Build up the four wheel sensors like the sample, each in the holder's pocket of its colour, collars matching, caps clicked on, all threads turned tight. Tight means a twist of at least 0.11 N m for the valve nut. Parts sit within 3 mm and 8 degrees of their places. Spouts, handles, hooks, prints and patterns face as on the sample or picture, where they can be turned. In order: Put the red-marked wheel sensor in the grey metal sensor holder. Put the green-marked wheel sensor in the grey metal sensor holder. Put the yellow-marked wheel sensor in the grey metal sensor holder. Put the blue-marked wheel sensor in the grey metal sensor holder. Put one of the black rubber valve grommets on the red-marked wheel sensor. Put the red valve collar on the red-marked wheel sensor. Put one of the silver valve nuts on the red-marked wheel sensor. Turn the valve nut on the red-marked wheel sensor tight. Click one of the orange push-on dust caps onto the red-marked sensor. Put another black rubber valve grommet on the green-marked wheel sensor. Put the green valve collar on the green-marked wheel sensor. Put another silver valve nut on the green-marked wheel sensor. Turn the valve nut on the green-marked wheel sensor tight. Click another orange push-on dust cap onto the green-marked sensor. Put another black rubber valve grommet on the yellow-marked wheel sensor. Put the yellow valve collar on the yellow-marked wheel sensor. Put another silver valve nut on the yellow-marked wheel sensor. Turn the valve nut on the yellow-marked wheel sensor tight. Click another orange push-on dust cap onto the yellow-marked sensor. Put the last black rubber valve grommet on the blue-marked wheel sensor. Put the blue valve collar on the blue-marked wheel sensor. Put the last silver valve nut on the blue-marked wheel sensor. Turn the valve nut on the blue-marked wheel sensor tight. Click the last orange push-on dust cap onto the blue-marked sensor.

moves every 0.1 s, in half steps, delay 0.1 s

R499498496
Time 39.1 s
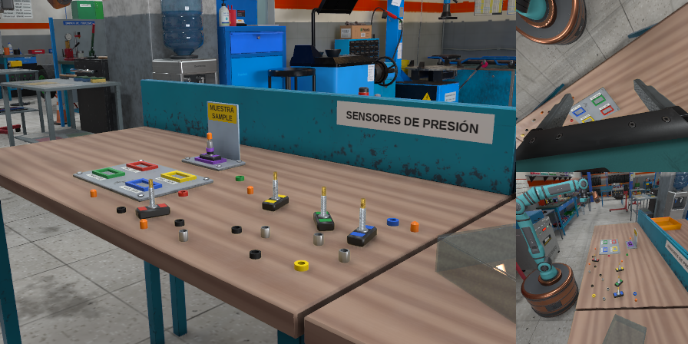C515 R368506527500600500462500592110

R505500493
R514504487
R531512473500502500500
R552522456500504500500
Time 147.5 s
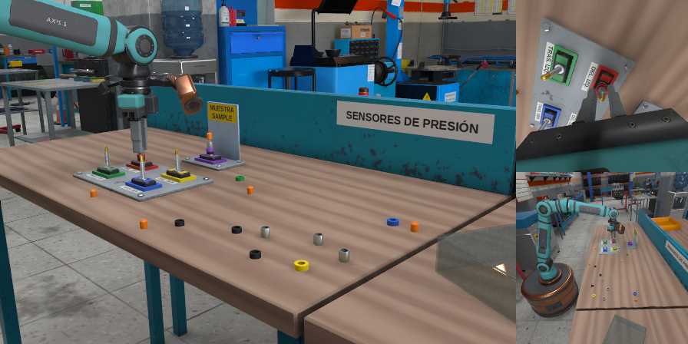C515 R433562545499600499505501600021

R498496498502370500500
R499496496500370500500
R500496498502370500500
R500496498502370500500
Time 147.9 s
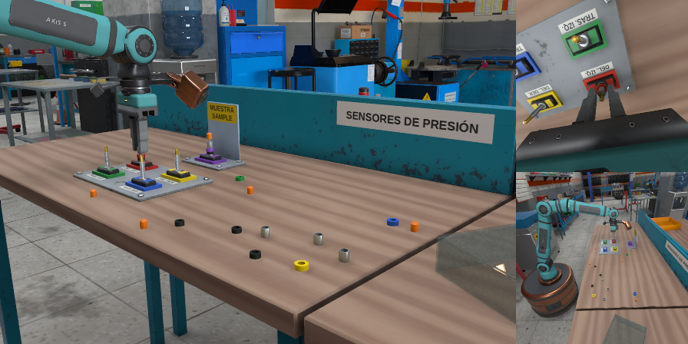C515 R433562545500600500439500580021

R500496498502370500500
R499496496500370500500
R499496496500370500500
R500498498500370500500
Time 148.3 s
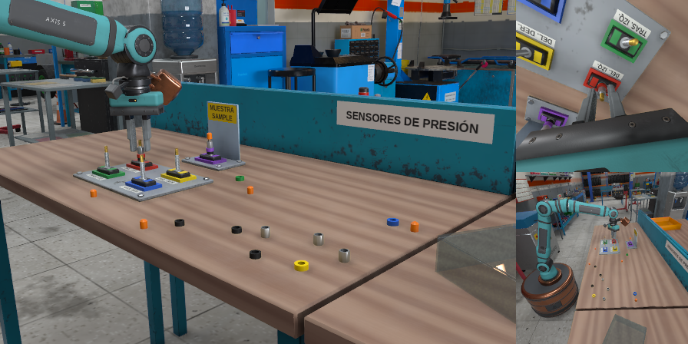C515 R434562545500600500400500501021

R498498498500370502500
R498498498500370502500
R500496498500368502500
R500496498500368500500
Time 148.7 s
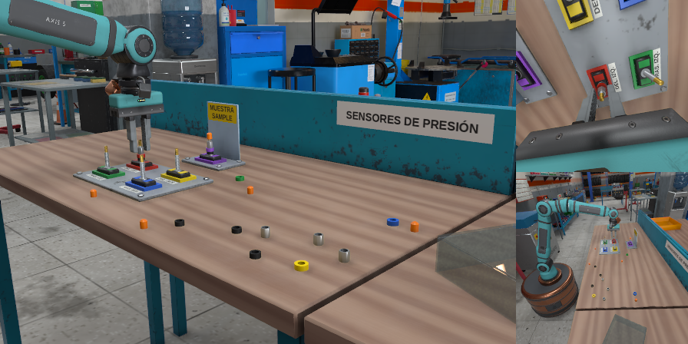C515 R433562545500600500430500429021

R500496498500370500500
R499496496500394500500
R499496496500436500500
hold
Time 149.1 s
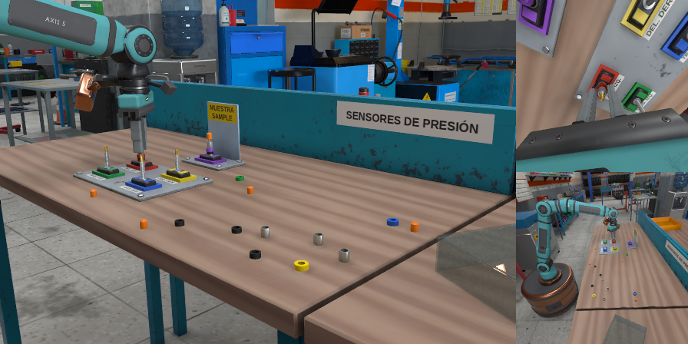C515 R434562545500600500495500400021

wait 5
R500498498
hold
hold
R500498498500500500479
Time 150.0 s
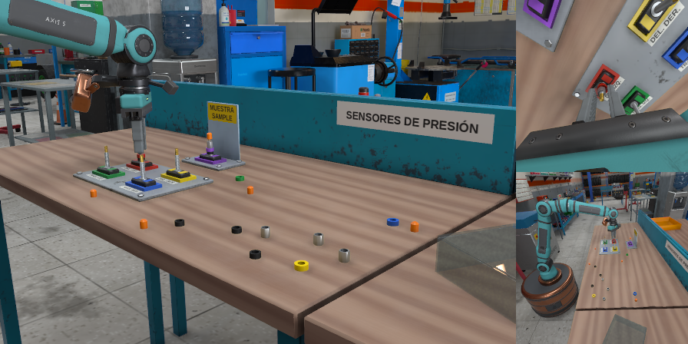C515 R434562545500600500501500400021

hold
hold
hold
R499496496500522500500
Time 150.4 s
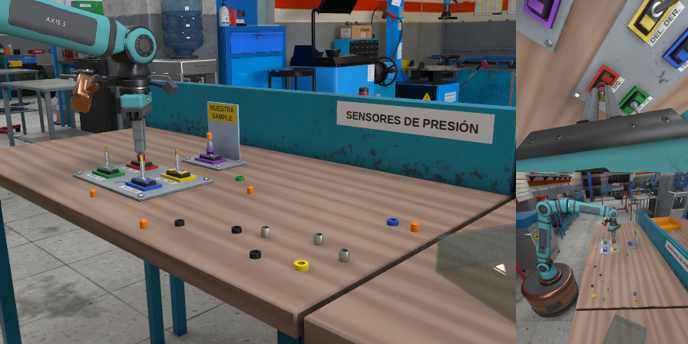C515 R434562545500600500501500400012

R499496496500562500500
R499498496500596500500
R498498498500614500500
R498498498502618500500
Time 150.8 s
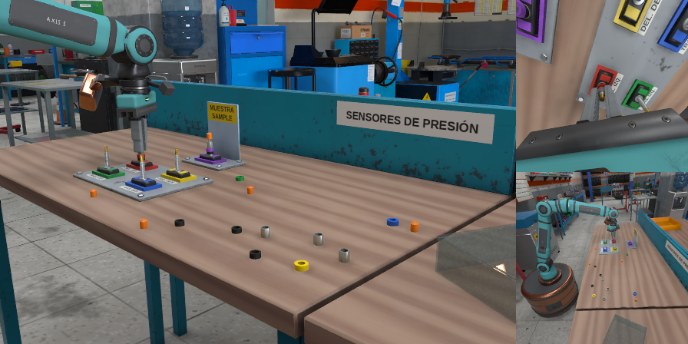C515 R434562545500600500479500402012

R498498498502620500500
R500498498502620500500
R500498498500620500500
R500498498500618500500
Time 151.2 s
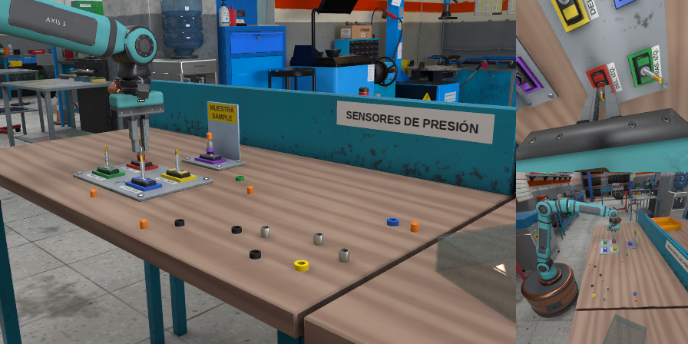C515 R434562545500600500414500449012

R500498498500618500500
R499498496500618500500
R499498496500620498500
R498498498500620498500
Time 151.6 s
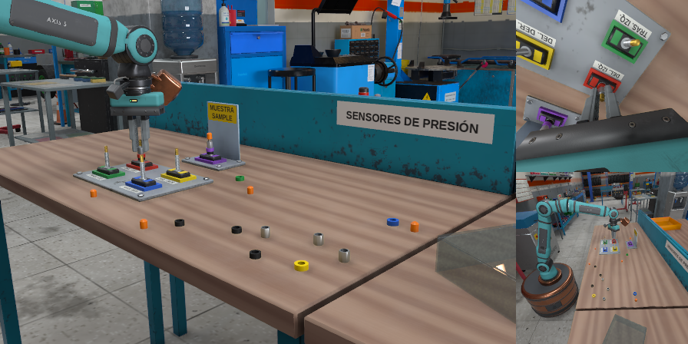C515 R434562545499600500402499519012

R498498498500620498500
R500498498500620500500
R500498498500620500500
R500498498500616500500
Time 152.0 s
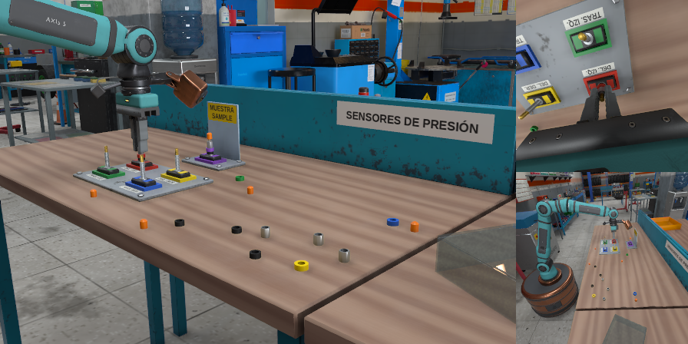C515 R434562545500600500440500580012

R500498498500610500500
R500498498500596500500
R499498496500582500500
R499498496500568500500
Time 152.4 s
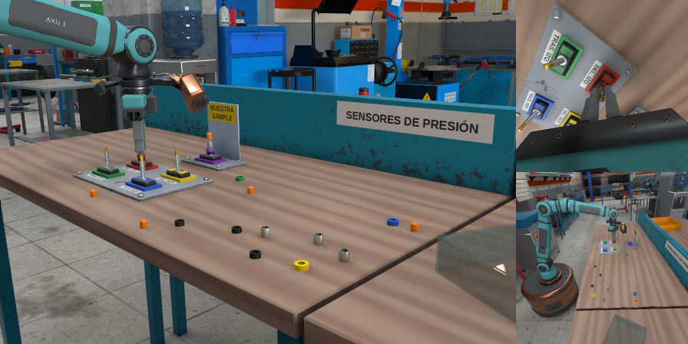C515 R434562545500600500495500600012

R499498496500558500500
R500498498500544500500
hold
R500498498500512500500
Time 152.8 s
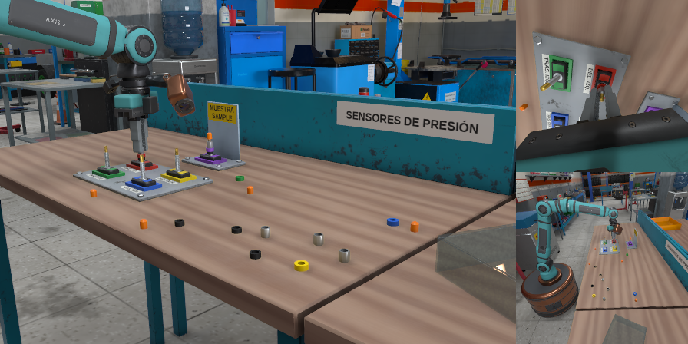C515 R434562545500600500537500593012

hold
hold
R500498498500538500500
R500498498500572500500
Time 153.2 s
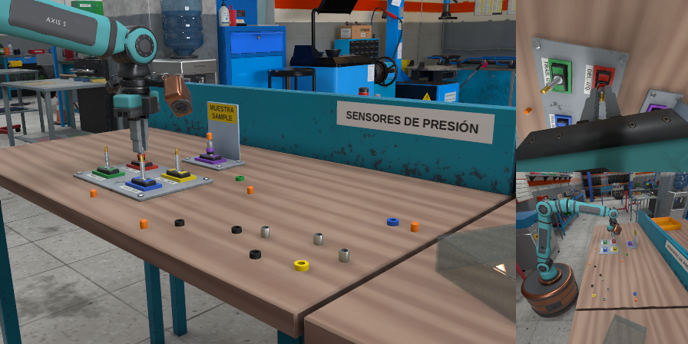C515 R434562545500600500541500591012

R500498498500598500500
R500498498500604500500
R500498498500604500500
R500498498500600500500
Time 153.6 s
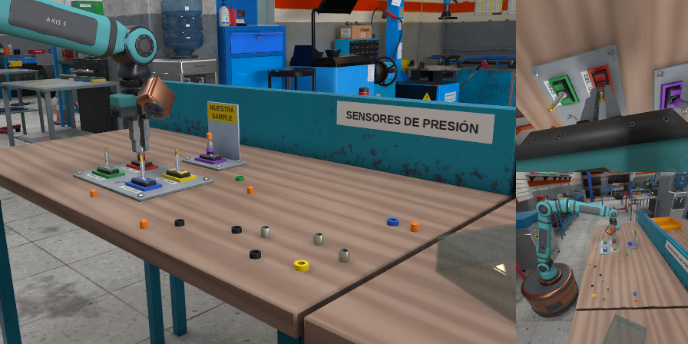C515 R434562545500600500578500562012

R500498498502590500500
R500498498502578500500
R499498496500566500500
R499498496500554500500
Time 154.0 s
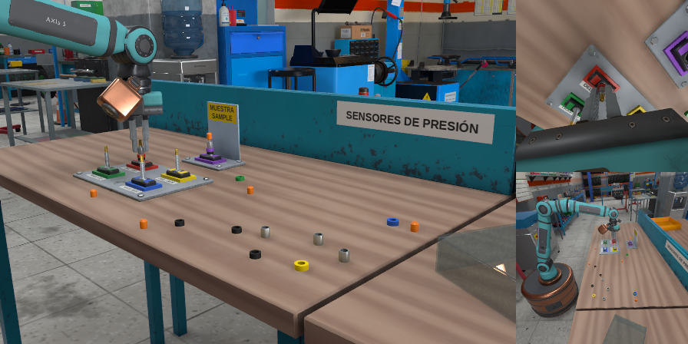C515 R434562545500600500599500513013

R498498498500536500500
hold
hold
R500498498
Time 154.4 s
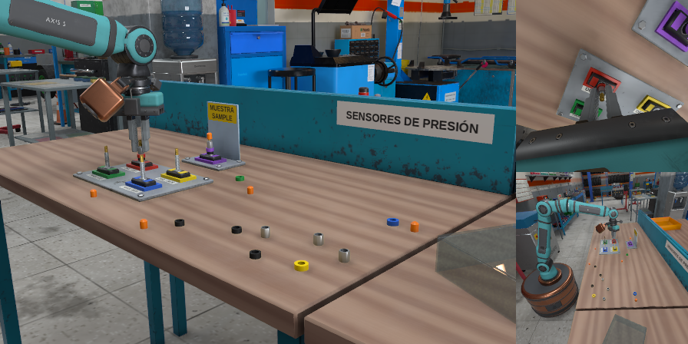C515 R434562545500600500599500490014

hold
R500498498500502500513
hold
hold
hold
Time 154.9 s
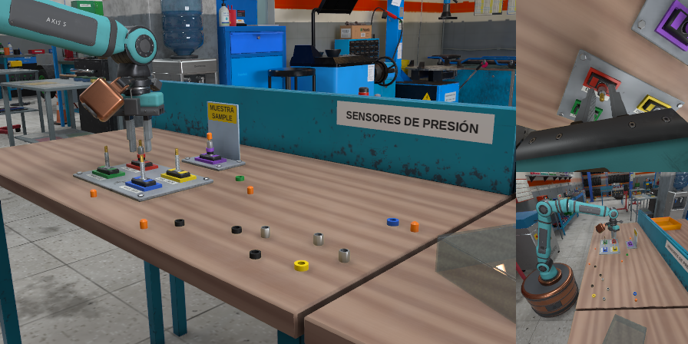C515 R434563545500600499599500489027

R499494496
R499484496
R500468498
R497444496
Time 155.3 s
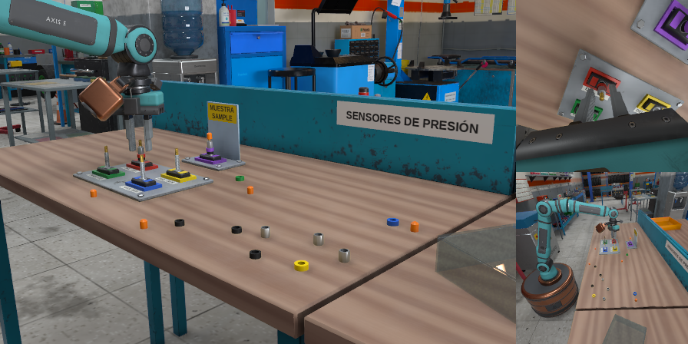C515 R434561545500600499599500488027

R496428493502498500500
R489436468502496500500
R483458440500494500500
R474490407500494500500
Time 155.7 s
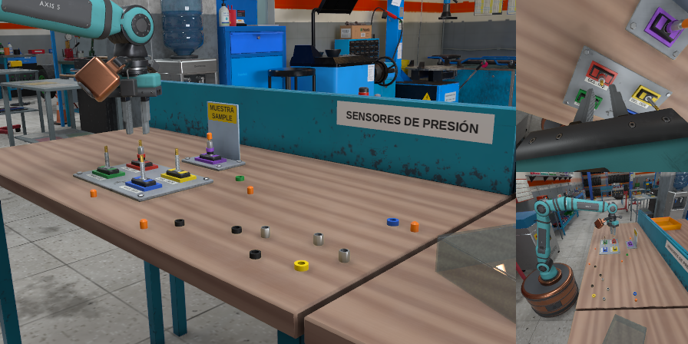C515 R433551542500600500599500490027

R468512386500492500500
R465528372500492500500
R465536370500492500500
R465538372500492500500
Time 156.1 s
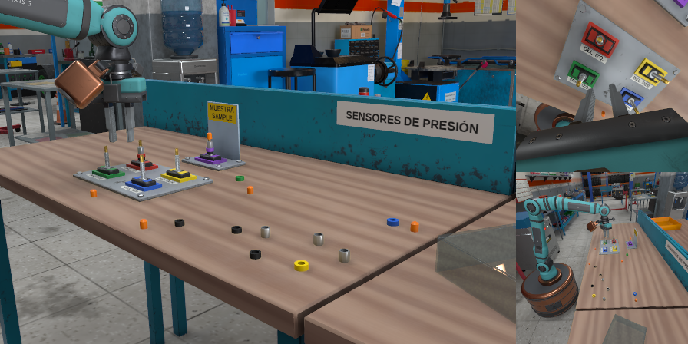C515 R428554522500600500600500495027

R466536378498492500500
R470532394498494500500
R476528413498494500500
R483526438
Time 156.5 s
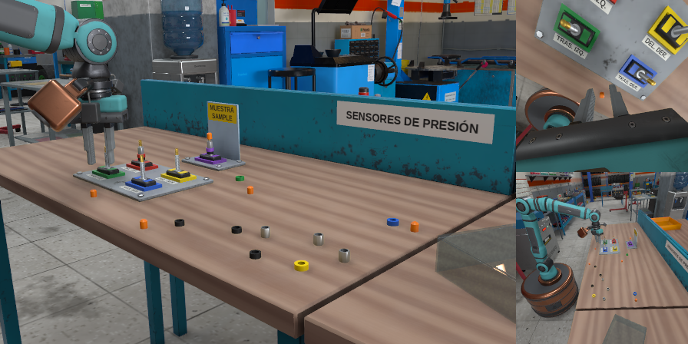C515 R423560502500600500600500499027

R487524458
R493520475
R495516485
R496508493
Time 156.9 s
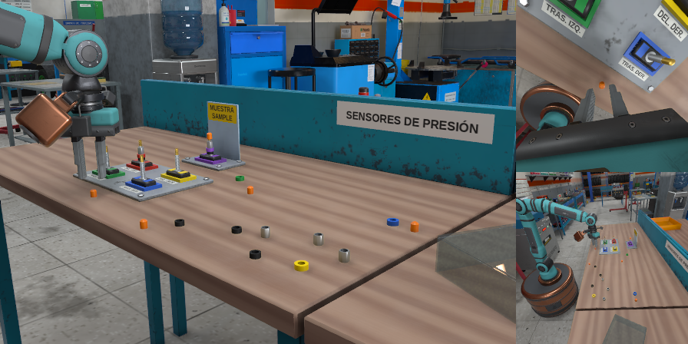C515 R421565495500600500600500500027

R497504496
hold
hold
hold
R498504500
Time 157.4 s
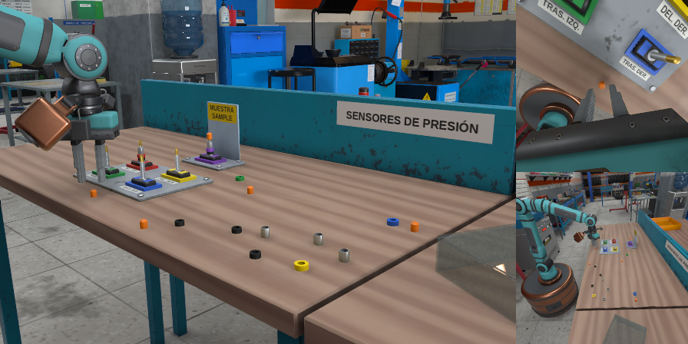C515 R421566494500600500600500500027

R498512500
R500522500
R500528500
R500526498
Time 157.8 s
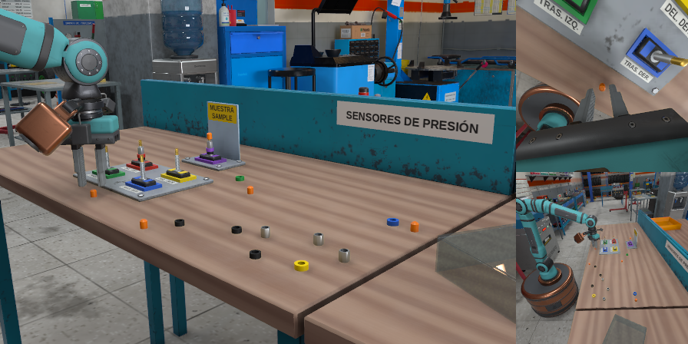C515 R421569495500600500600500500027

R498520498
R498510498
hold
hold
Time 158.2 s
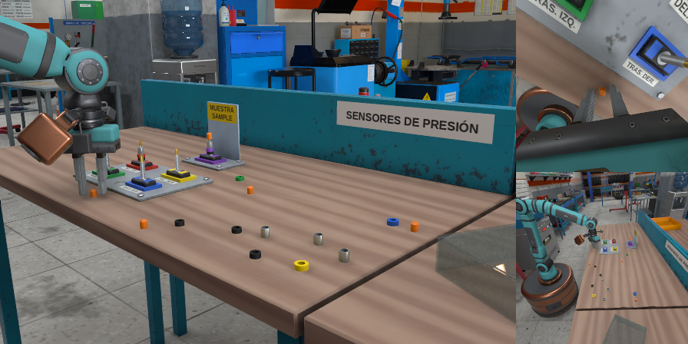C515 R420572495500600500600500500027

R500498498
hold
R500498498500498500473
hold
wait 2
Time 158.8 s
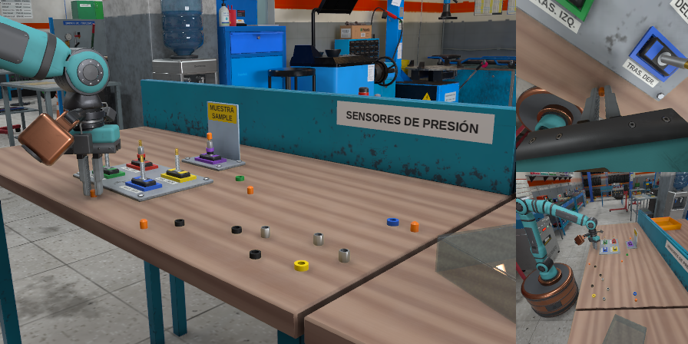C515 R421573495500600500600500501011

R498496498
R500486500
R501472506
R508452529
R514440556500496500500
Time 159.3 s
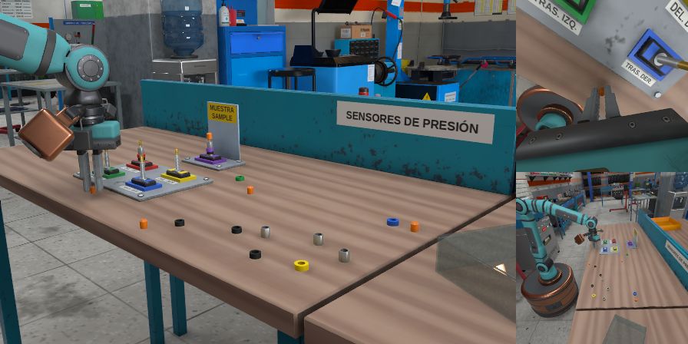C515 R421571495500600500600500501011

R522438587500492500500
R528444606502490500500
R531450620502490500500
R534452624502490500500
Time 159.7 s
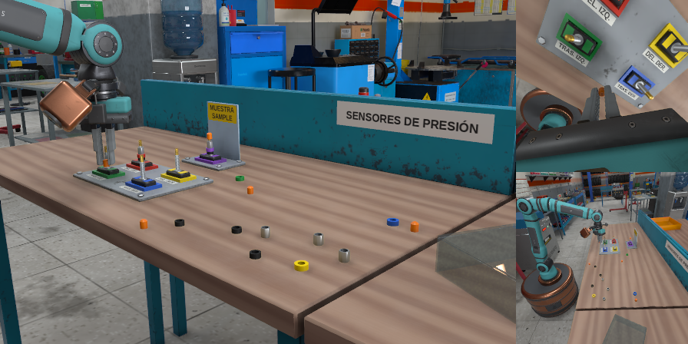C515 R425560511500600499600500505011

R531456620502490500500
R530458614502490500500
R527466599502492500500
R521472581502494500500
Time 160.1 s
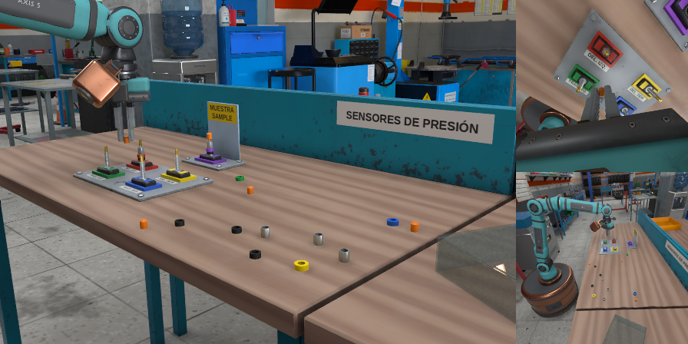C515 R430553530500600500599500511011

R517484560502496500500
R511494543502496500500
R508504527
R505508513
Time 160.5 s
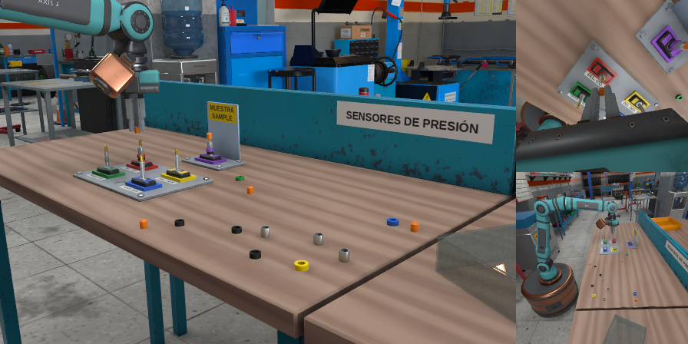C515 R433550543500600500599500514011

R501506504
R500502500
hold
hold
R500504498
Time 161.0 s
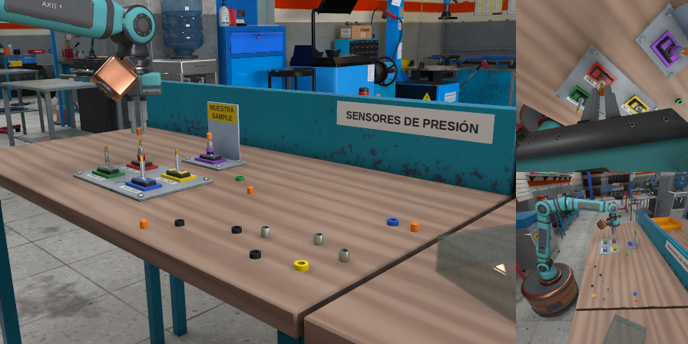C515 R434552545500600500599500515011

R498512498
R498520500
R498522498
R500522498
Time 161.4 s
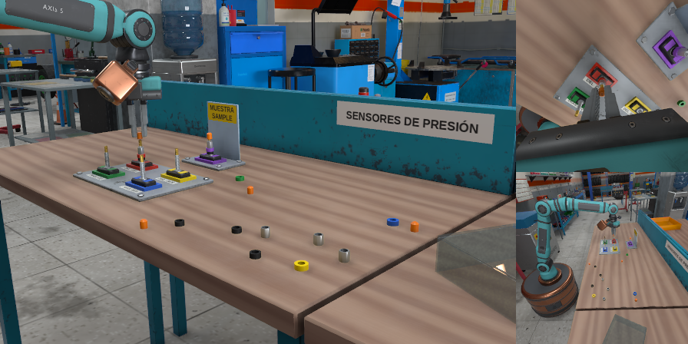C515 R434554545500600500599500515011

R500518498
R500518498
R500520498
R500526498
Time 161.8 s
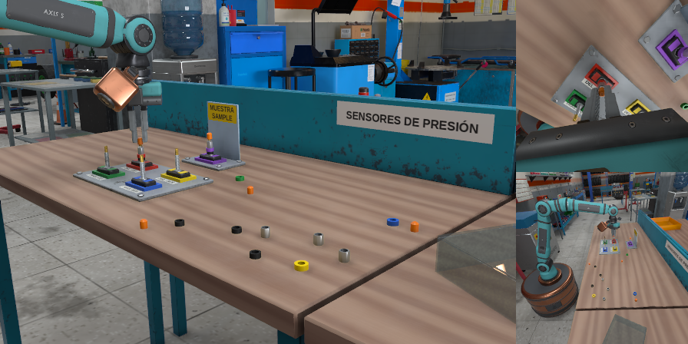C515 R434557545500600501599500515011

R500528498
hold
R500530498
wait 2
R500516498
R500504498
R500496498
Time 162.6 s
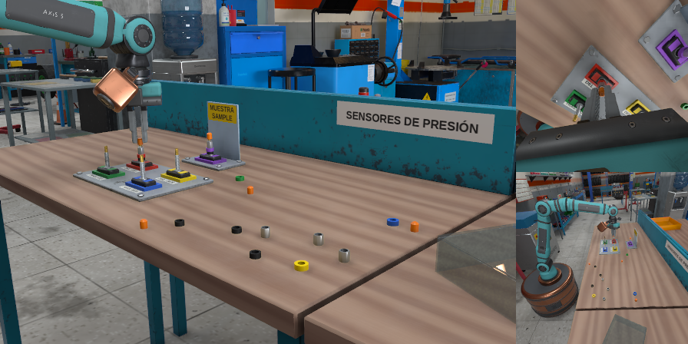C515 R434557545500600501599499515011

R500490498
hold
R497490496
hold
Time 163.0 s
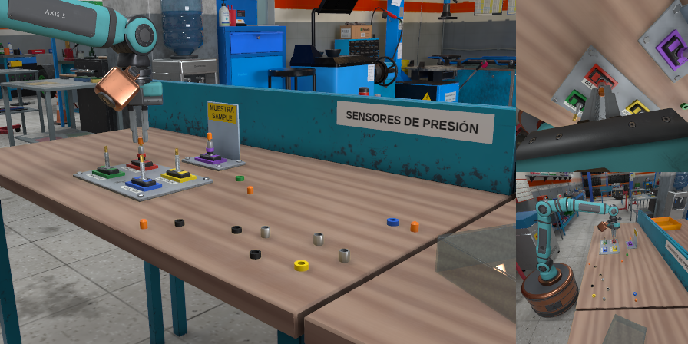C515 R434557545500600500599500515011

R497494496500500500500
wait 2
R500496498
hold
R500500498
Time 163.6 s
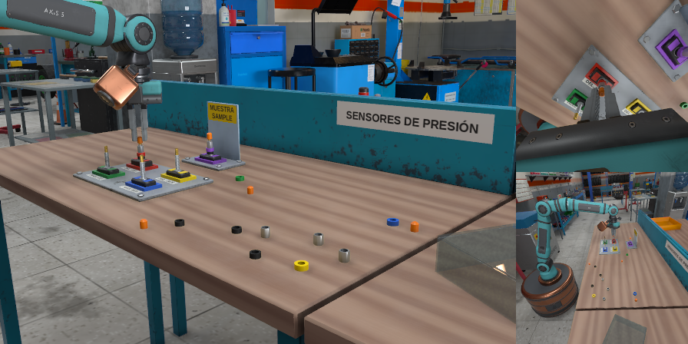C515 R434556545500600500599500515011

R500504498
R500506498
hold
hold
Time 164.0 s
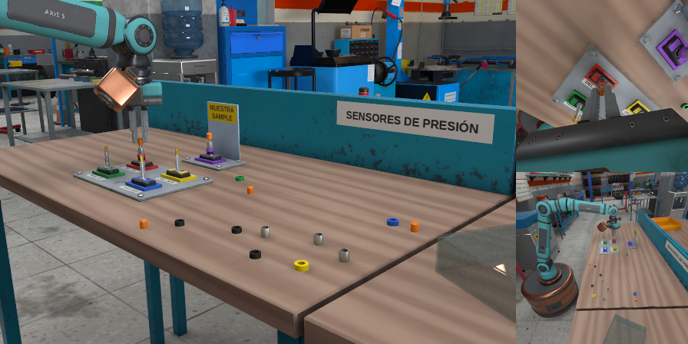C515 R434557545500600500599500515011

R498500498500500500517
hold
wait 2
R499494496
R499484496
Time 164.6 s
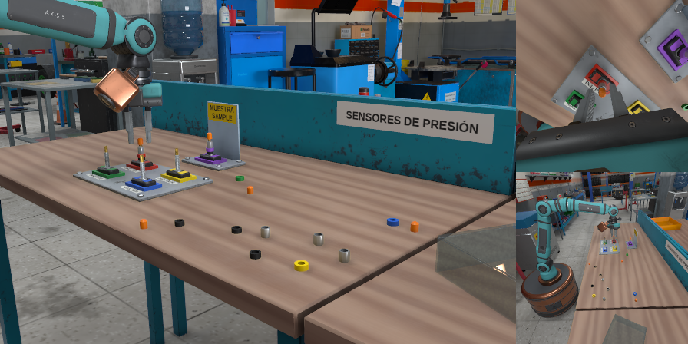C515 R434558545500600500599500515028

R502470491
R507448474
R516436450500498500500
R528442417500496500500
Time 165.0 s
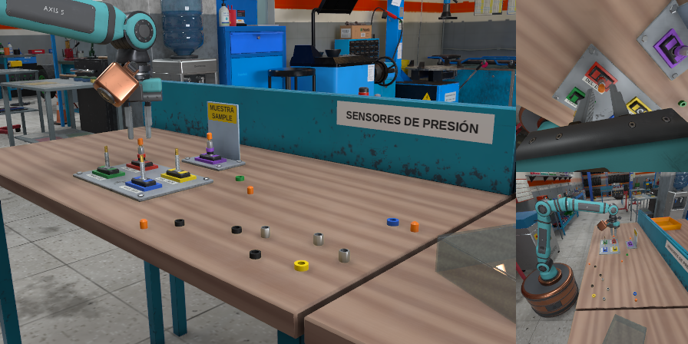C515 R434554544500600500599500515028

R539462392500494500500
R543484374500494500500
R544500368
R544512368500496500500
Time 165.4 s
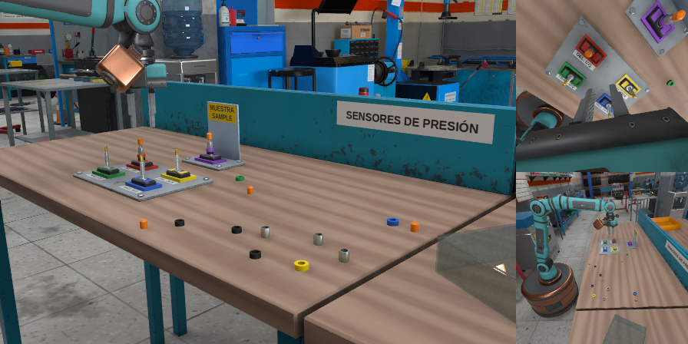C515 R439546530500600500599500517028

R546520368500494498500
R546526370500494498500
R544528370500494498500
R544530370
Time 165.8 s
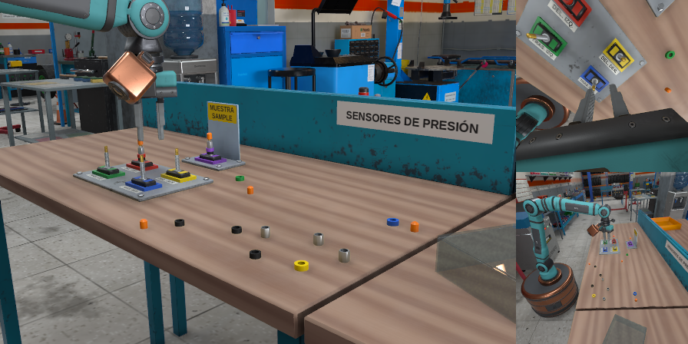C515 R449549504500600501598500521028

R544530370498496500500
R544528370498496500500
R545528372498494498500
R543530374498494498500
